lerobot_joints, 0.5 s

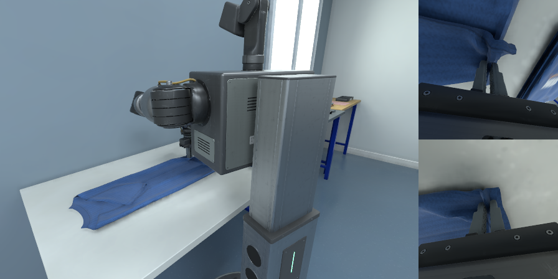R joints 85 -5 -116 52 -67 11 -43, 602 -44 18, 0 0 -100, 24 -97 0, 9. L joints 84 0 -114 102 -43 -21 18, 417 -93 25, 10 -41 -91, 22 -88 42, 8. Torso joints 745. Base. Camera -465 471 531, 81 -49 -33, -52 -85 -1
{"right_j1.pos": 85.3, "right_j2.pos": -5.0, "right_j3.pos": -115.7, "right_j4.pos": 52.2, "right_j5.pos": -66.7, "right_j6.pos": 11.3, "right_j7.pos": -43.2, "right_grip.pos": 8, "left_j1.pos": 83.7, "left_j2.pos": 0.3, "left_j3.pos": -114.3, "left_j4.pos": 102.3, "left_j5.pos": -43.2, "left_j6.pos": -20.7, "left_j7.pos": 18.4, "left_grip.pos": 7, "t1.pos": 745.0, "forward.pos": 0.0, "left.pos": 0.0, "turn_left.pos": 0.0}

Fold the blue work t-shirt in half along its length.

{"right_j1.pos": 88.0, "right_j2.pos": -0.6, "right_j3.pos": -111.1, "right_j4.pos": 58.0, "right_j5.pos": -66.9, "right_j6.pos": 13.2, "right_j7.pos": -42.6, "right_grip.pos": 6, "left_j1.pos": 87.6, "left_j2.pos": 1.9, "left_j3.pos": -111.7, "left_j4.pos": 107.3, "left_j5.pos": -46.4, "left_j6.pos": -19.6, "left_j7.pos": 22.5, "left_grip.pos": 7, "t1.pos": 745.0, "forward.pos": 0.0, "left.pos": 0.0, "turn_left.pos": 0.0}
